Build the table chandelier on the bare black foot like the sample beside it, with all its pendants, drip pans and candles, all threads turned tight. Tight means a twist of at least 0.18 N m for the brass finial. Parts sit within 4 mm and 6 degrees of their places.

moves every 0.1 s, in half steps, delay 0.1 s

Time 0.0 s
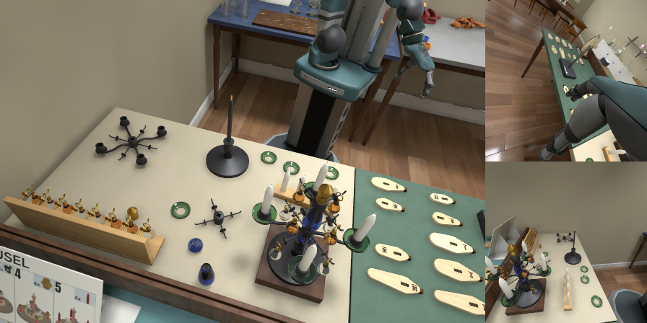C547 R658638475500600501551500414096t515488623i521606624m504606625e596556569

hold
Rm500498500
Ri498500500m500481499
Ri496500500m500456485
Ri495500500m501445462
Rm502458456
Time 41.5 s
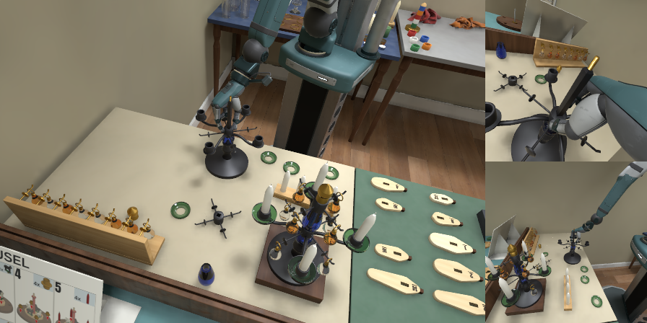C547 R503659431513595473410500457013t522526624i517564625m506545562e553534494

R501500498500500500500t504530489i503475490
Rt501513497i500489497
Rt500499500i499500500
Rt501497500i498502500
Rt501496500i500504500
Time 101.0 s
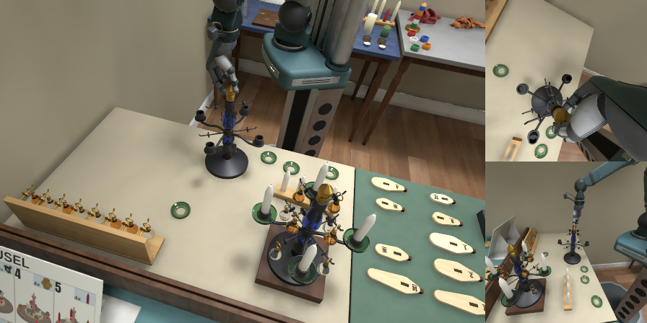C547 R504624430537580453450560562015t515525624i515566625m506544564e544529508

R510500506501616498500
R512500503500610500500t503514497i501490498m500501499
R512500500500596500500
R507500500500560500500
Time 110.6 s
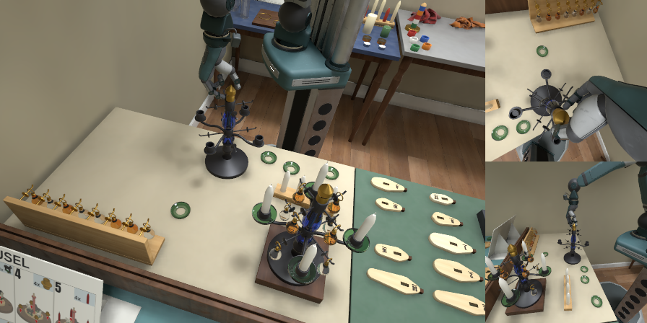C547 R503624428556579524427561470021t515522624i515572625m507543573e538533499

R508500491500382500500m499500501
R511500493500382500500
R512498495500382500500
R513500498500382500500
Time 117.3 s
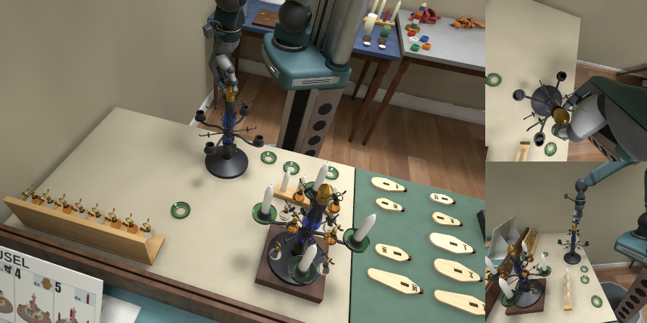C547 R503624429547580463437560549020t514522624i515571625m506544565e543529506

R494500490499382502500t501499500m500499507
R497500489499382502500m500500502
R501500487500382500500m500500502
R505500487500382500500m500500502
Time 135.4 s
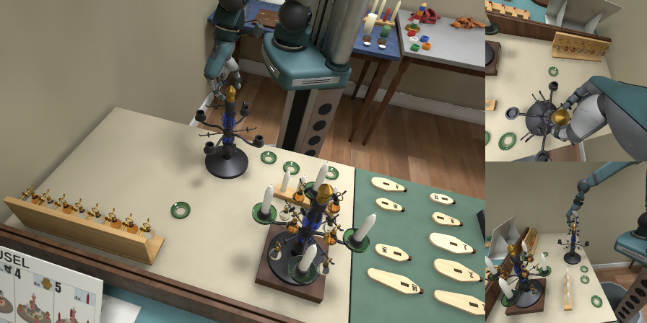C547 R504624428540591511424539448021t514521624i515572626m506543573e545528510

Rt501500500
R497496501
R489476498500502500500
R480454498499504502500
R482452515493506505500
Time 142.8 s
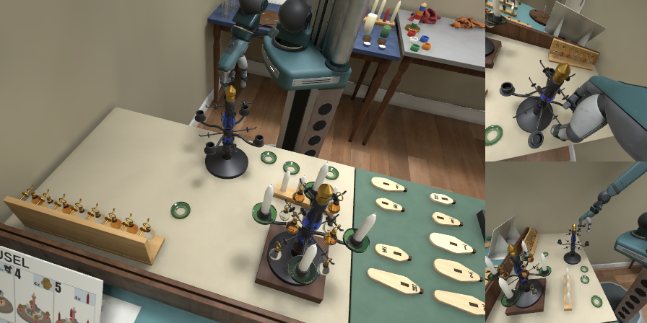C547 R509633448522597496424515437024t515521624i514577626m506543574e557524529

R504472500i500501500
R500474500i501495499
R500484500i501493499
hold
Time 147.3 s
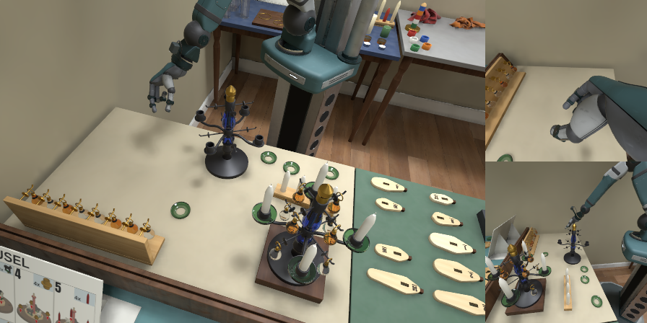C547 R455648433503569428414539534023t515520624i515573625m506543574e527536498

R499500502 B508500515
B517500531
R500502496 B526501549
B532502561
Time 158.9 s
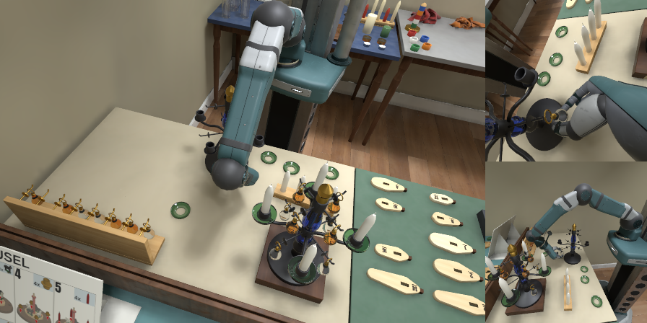C547 R512670402466546582576564495013t516527624i516565625m507544563e526575426

hold
R496502507500502500500
R495506516503502499500
R494508522503504499500
R494508522
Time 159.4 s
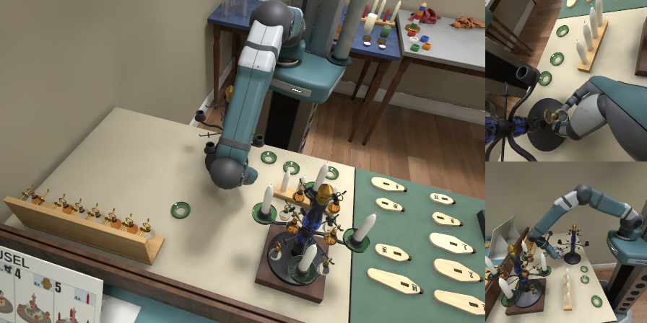C547 R511671405468545583577564495013t516527624i516565625m507544563e525575427

R494508522500504500500
R494510518
R497510510
R499510502
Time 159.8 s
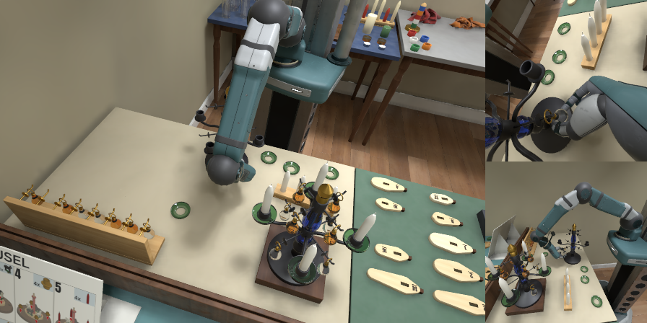C547 R510673408469545584577564494013t516527624i516565625m507544563e524574428

R500506500
hold
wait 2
Rt500506499i500495499
Rt500502500i500498500
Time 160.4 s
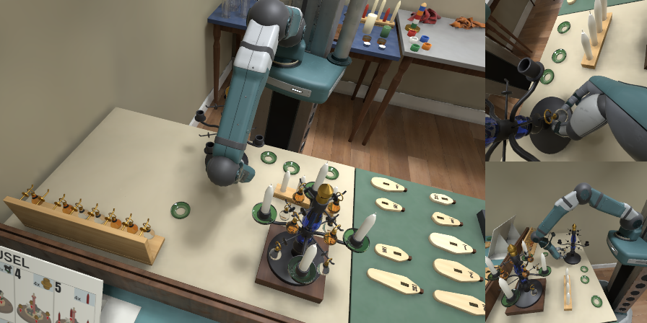C547 R510674408469545584577564494013t516526624i516565625m507544563e524575428

Rt500499500i500501500
Rt500497500i500503500
Rt500495500i500505500
Rt500494500i500507500m500499505
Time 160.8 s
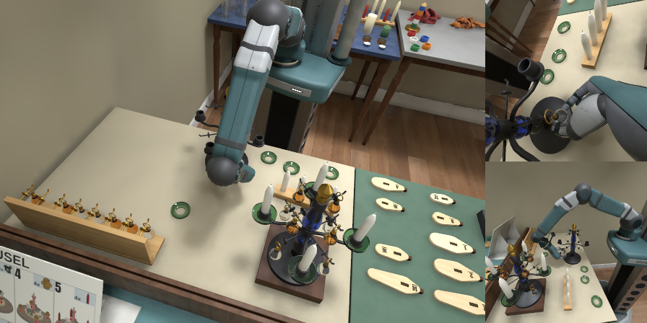C547 R510674408469545584577564494017t515524625i515568625m507544563e524575428

Rt500497500i500505500m500500506
Ri500502500m500501507
Rm500500506
Rm500499505
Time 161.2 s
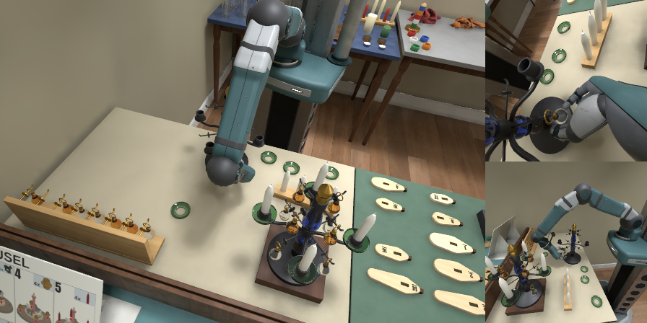C547 R510674408469545584577564494024t515520625i515573625m507544570e524575428

hold
hold
hold
R509486473500496500500
R517472447501494503500
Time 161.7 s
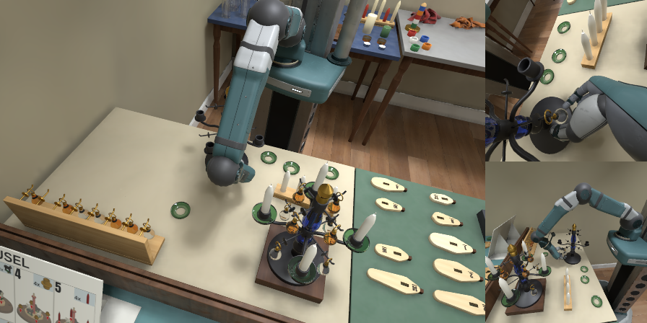C547 R510674408469545584577564494023t515520625i515573625m507543574e524575427

R502464441496510514500
R479462449492530526500
R458464460488544532500
R449474468488550532500
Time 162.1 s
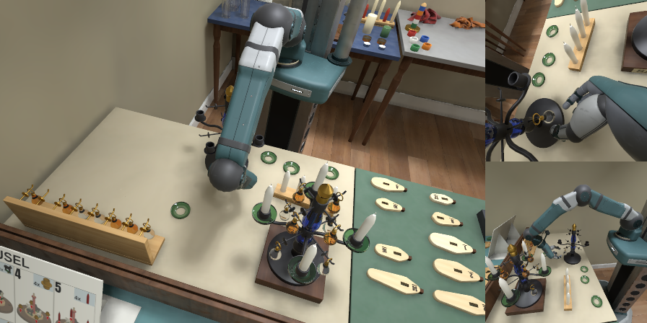C547 R508665396476545586563574479023t515520625i515573625m507543574e524576427

R443480474488554532500
R441484478488556532500
R439486481488554530500
R438488483487554527500
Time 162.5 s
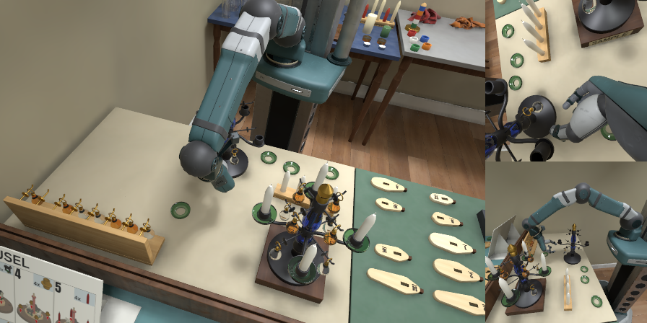C547 R498662391497548588535582456023t515520625i515573625m507543574e517574431

R436490484487556527500
R436490484485556526500
R435492485486556524500
R433494489484556523500
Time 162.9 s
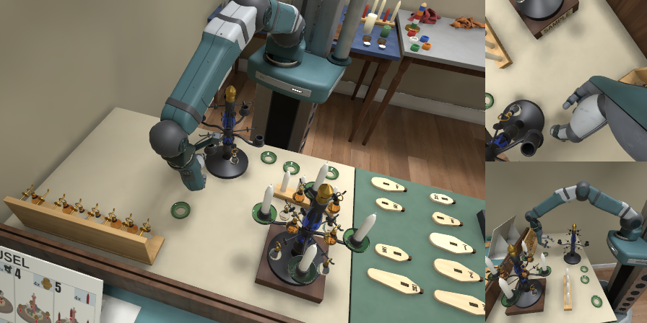C547 R485660388521558579498581441023t515520625i515573625m507543574e510571436

R430498490484558523500
R429496491484558521500
R429496491484558521500
R428498493482556520500
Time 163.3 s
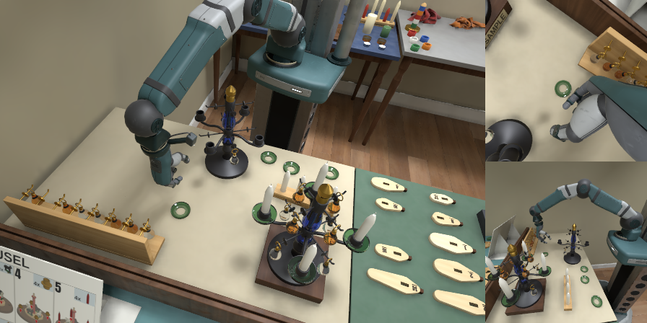C547 R471660385540570559460571442023t515520625i515573625m507543574e505568441

R428502493481556517500
R428502493481558517500
R427502495479558516500
R428504498478558515500
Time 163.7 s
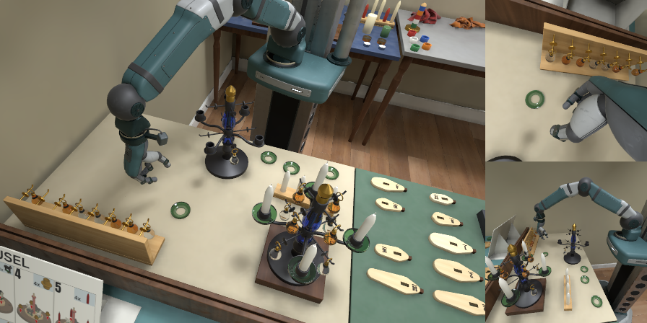C547 R456661382550582529430558457023t515520625i515573625m507543574e501566446

R428506498477558512500
R428508498475558511500
R427510495475556511500
R429512496473556510500
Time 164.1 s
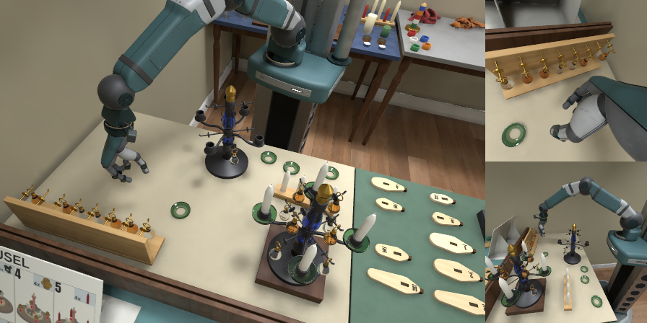C547 R441662380547588494413545482023t515520625i515573625m507543574e497566450

R429514499473556507500
R430516497471556506500
R429518496469556505500
R430522497467556504500
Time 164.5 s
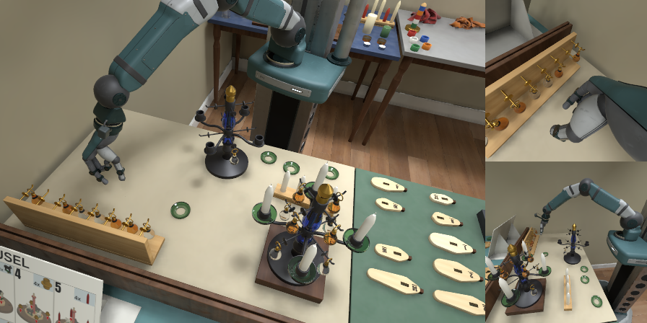C547 R425665378533586460409540511023t515520625i515573625m507543574e493569452

R433526496467554502500
R433528496465554501500
R436530495464552498500
R442532497465546496500
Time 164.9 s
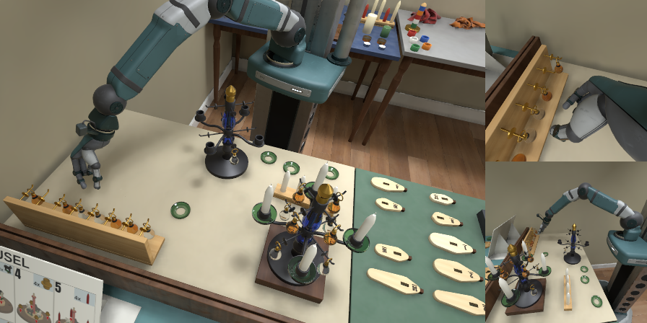C547 R411670376511572432418545535023t515520625i515573625m507543574e488576452

R454528496471536497500
R466522499479526497500
R481510501487514499500
R493504500496506500500
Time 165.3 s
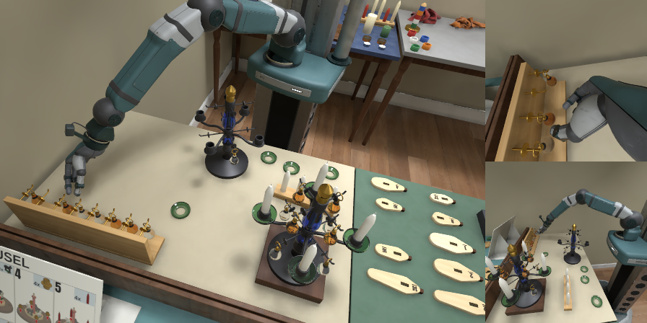C547 R401675374493558419429554545023t515520625i515573625m507543574e485582451

hold
hold
R499508490500498500500
R498518476502496501500
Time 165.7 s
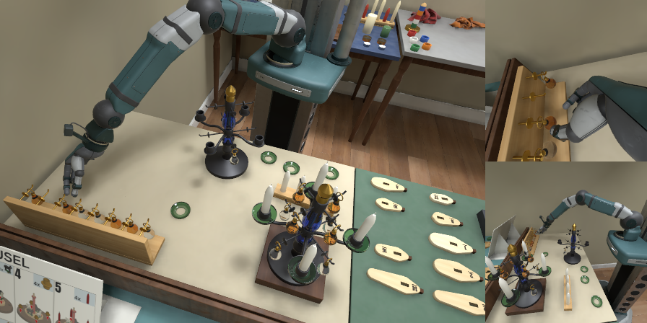C547 R401675374493558419429555545023t515520625i515573625m507543574e485583451

R498526467502494501500
R498526464500496500500
R498520471500498500500
R499514481500498500500
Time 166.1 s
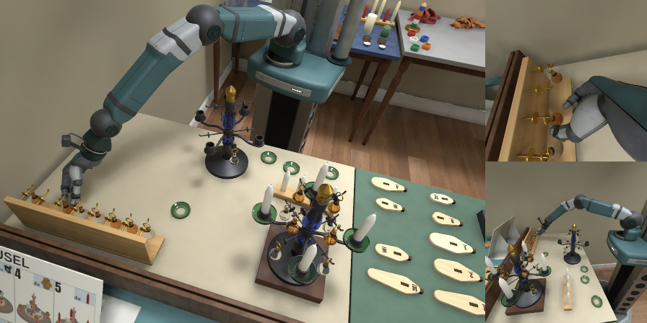C547 R400680368496558419428554543023t515520625i515573625m507543574e485593448

R501506491
hold
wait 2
Rt500505500i500495500
hold
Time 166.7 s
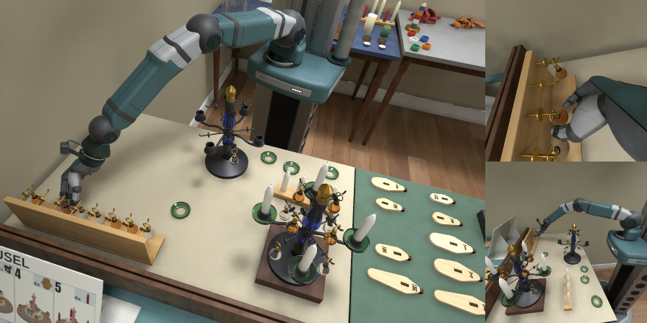C547 R400682366496558419427554542023t515520625i515573625m507543574e485594447

Rt500505500i500494500
Rt500505500i500494500
Rt500504500i500494500
Rt499500500i500498500
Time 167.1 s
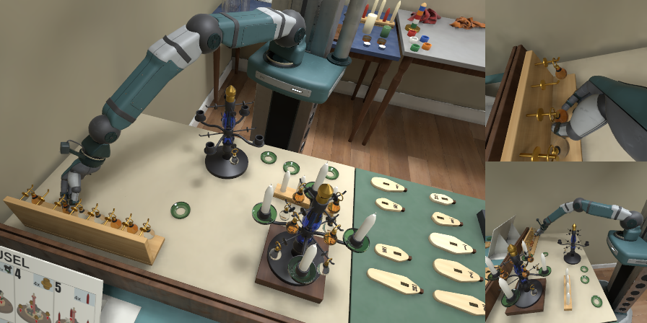C547 R400682366496558419427554542014t515526625i515567626m507543574e485594447

Rt500504499i501495499
Rt500509498i501492498m500500497
Rt501509498
Rt501510498i501491498m500500497
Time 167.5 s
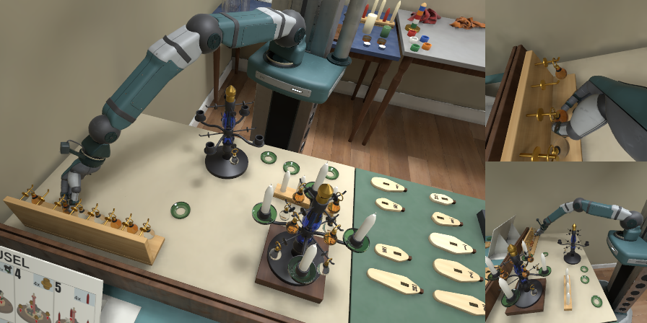C547 R400682366496558419427554542012t515527624i515565626m507543572e485594447

Rm500500497
Rm500500497
Rm500500497
R499496502
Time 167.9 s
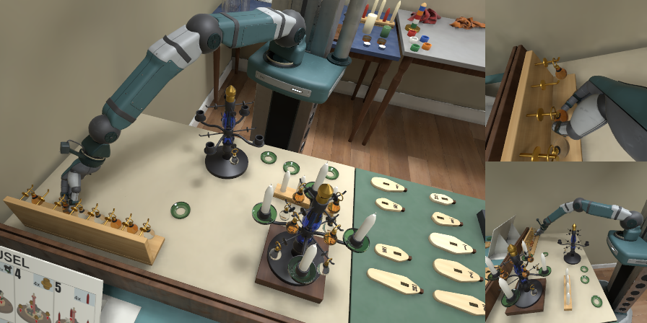C547 R400682366496558419427554542012t515527625i515565626m507543568e485594447

R501486505m500500497
R505484515
R508488526500502500500
R513492530503498499500m500501498
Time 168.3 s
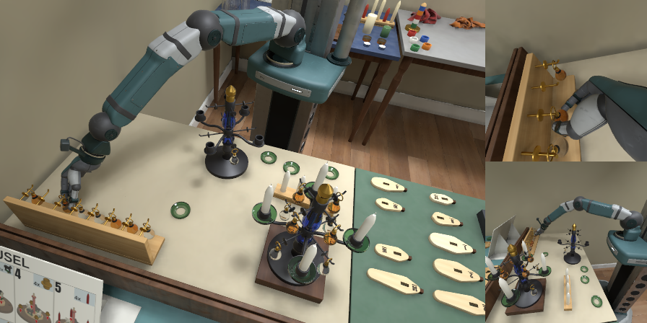C547 R401679368496559419427554543012t515527624i515565626m507543565e485589448

R518488529508492502500
R532480525516480505500
R545470521525466505500
R555462518533456507500
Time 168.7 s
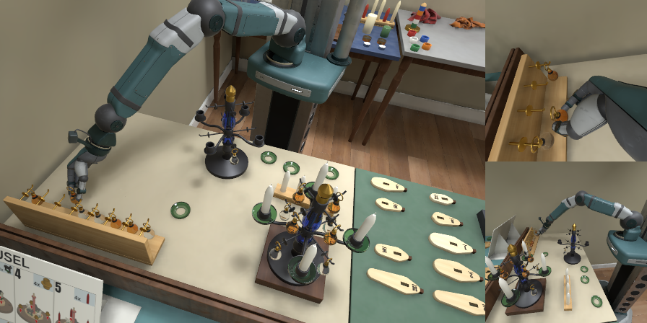C547 R406676374502565424422549540012t515528624i515565626m507544564e487579451

R560462516536450505500
R561462514536446502500m500501499
R560464512536444502500
R559466511534444501500
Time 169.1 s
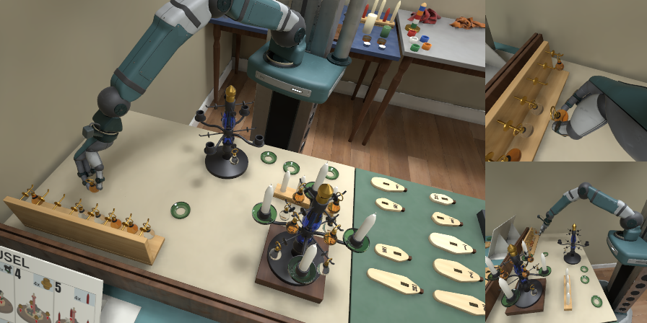C547 R419669378523582447410539520013t515528624i515565626m507545563e492569452

R557468510533444498500
R555470509533444496500
R555472509531442495500
R556474507529442494500
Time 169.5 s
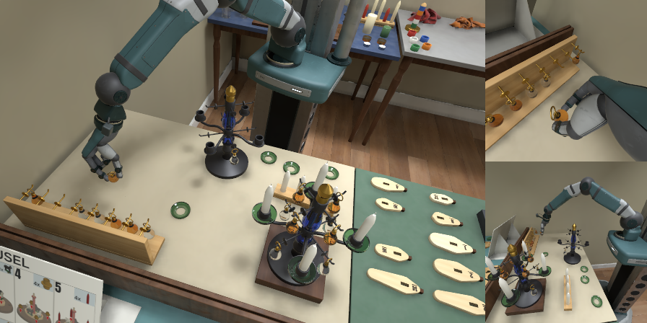C547 R431663382540590480408539491013t515528624i515565626m507545563e496565452

R556474507527440493500
R553476508527440490500
R553478508525442489500
R553480508521442487500
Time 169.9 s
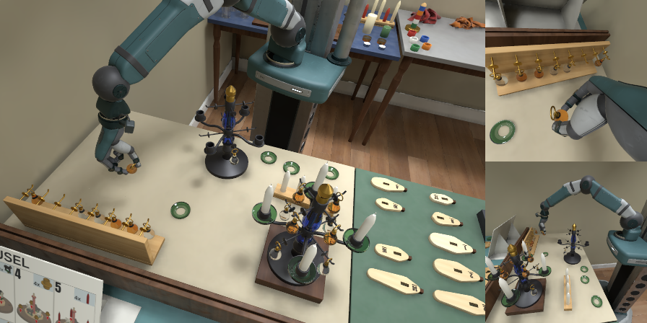C547 R443658385546587516421549462013t515528624i515565626m507545563e498565449

R553480508522440485500
R552482509521440484500
R554482510519440483500
R556482511517440482500
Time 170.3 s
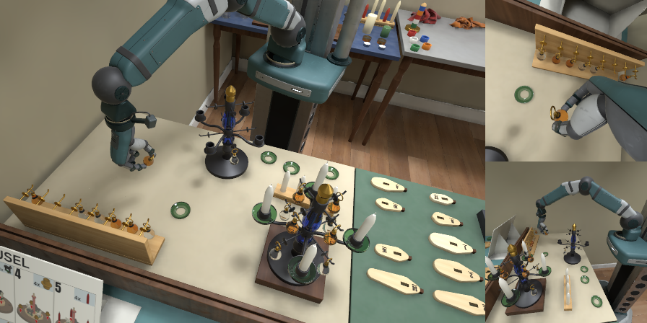C547 R454654388541578547449563441013t515528624i515565626m507545563e501566446

R555484513516440479500
R557486514515442478500
R557484514513442477500
R560484516514442476500
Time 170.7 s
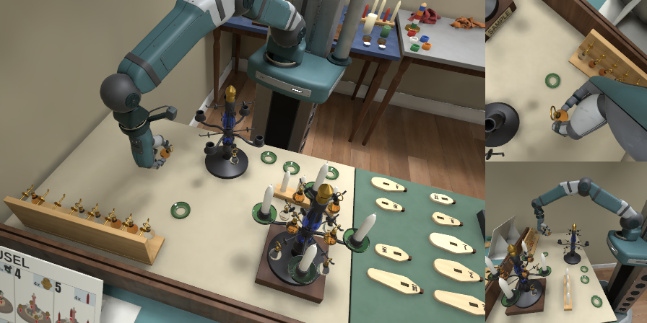C547 R465650392526567570487574434013t515528624i515565626m507545563e505566442

R562486517512442475500
R562488520510442474500
R564486521510442474500
R565488523510442471500
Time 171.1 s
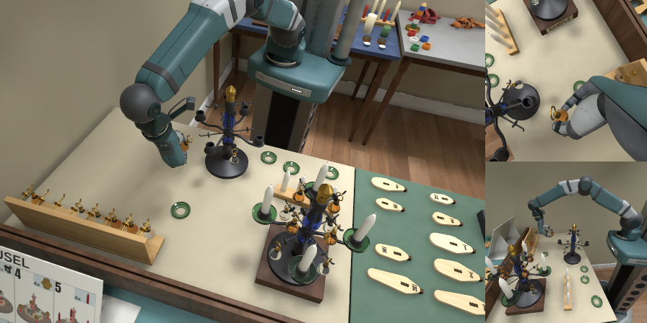C547 R478646396504558581527578443013t515528624i515565626m507545563e511565440

R567490524510444471500
R572492527510444471500
R575492529508444470500
R577494530508444470500
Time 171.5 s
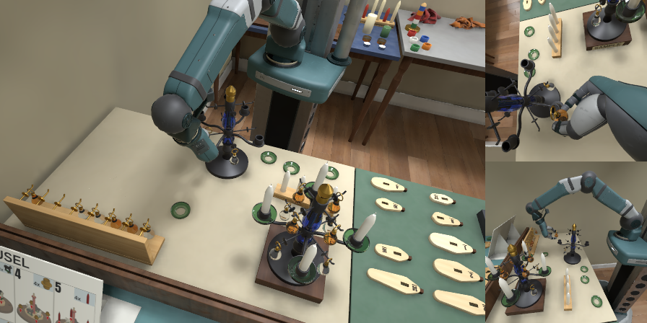C547 R492644401481555582562571467013t515528624i515565626m507545563e519560439

R578496533508448470500
R568500530507456476500
R552500523506468482500
R529500514504480489500
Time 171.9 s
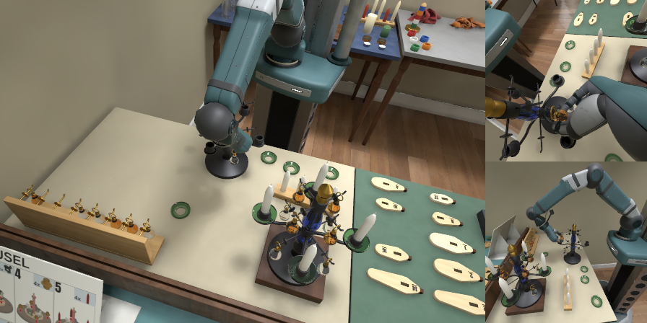C547 R507644406464556574582558496013t515528624i515565626m507545563e528555439

R509500508
hold
hold
hold
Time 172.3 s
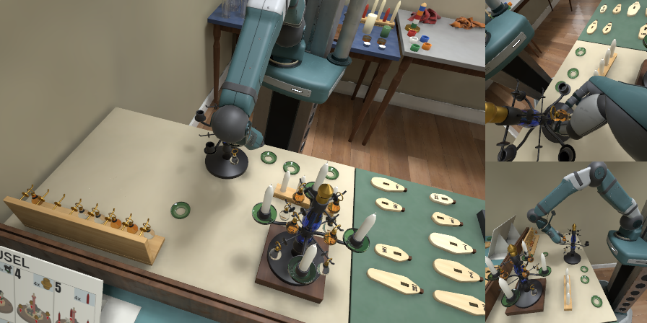C547 R510644407461556573584555502013t515528624i515565626m507545563e528555439

R499500502497500501500
R499500502495500501500
R498500508492502502500
R495502513492502502500
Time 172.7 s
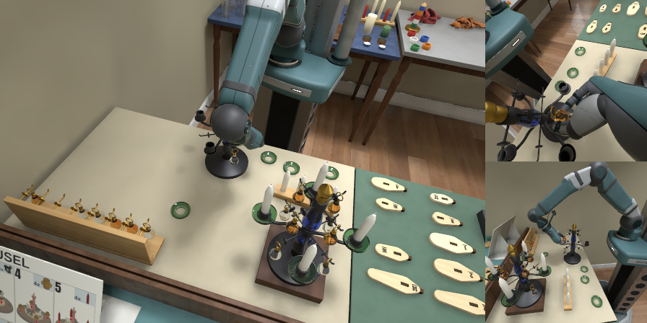C547 R510644408461558572583555500013t515528624i515565626m507545563e529553441

R493506519495504501500
R493508524
R493510524500504500500
R492510521
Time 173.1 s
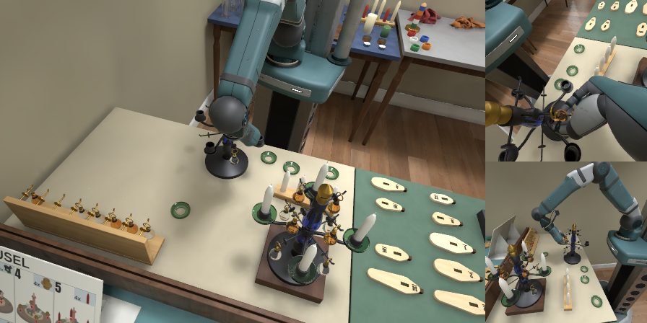C547 R509645412462560571583556497013t515528624i515565626m507545563e528550444

R495510513500502500500
R497510505
R500508500
hold
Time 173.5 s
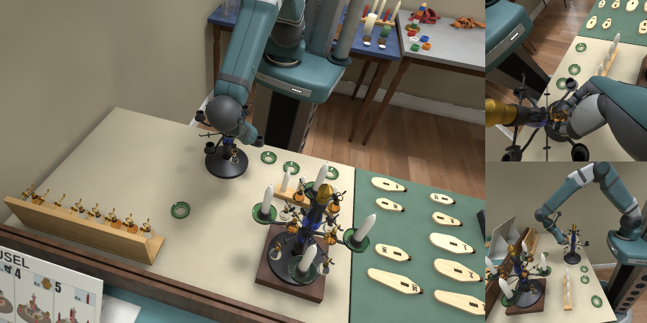C547 R508647414463560571583556495013t516527625i515565626m507545563e527550444

hold
R500500500
hold
hold
hold
R500500500
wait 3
Rt500508498
R500502500t500504499i501496499
R500504500t500499500i500501500
R503502499t500498500i500503500
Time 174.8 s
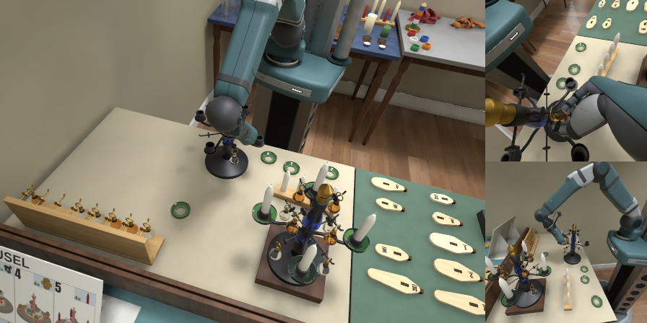C547 R508647414463560571583556496014t516526625i516565626m507545563e527550444

R504502500502500501500t500496500i500505500
Rt500493500i500509500m500499503
Rt499495500i499507500m500498507
Rt499498500i499504500m500498507
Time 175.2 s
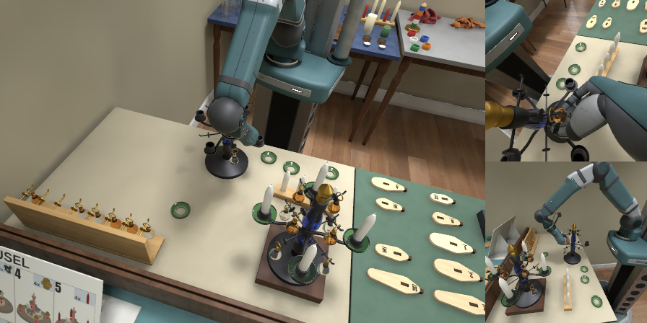C547 R508648414463559572583556496022t516521625i516572626m507545564e527551443

Rm499499507
Ri500499500m499500505
hold
hold
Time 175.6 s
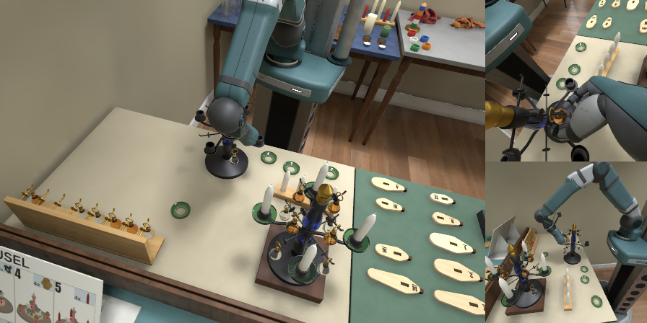C547 R508648414463559572583556496023t515520625i515574626m506543573e527551443

R513488485497494501500
R527480469489490503500
R537486473480488507500
R538500485472488509500
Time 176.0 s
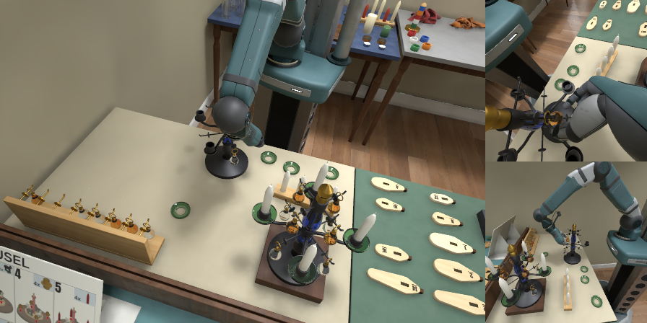C547 R512645410459562567582558497023t515520625i515574626m506543573e532548445

R538508494465488508500
R538510494465488508500
R536510493465488508500
R534510494466490506500
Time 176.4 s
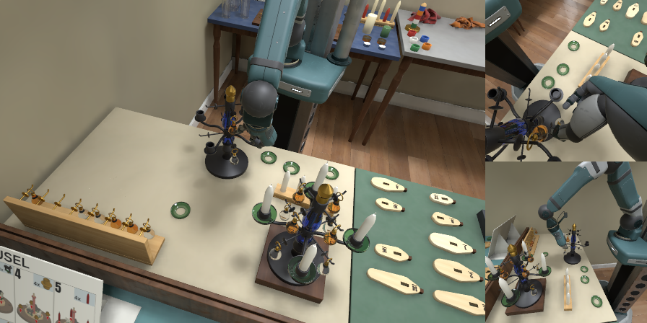C547 R520648407450572547578561490023t515520625i515574626m506543573e539540453

R524508498472492505500
R517506498480494502500
R508502498490496501500
hold
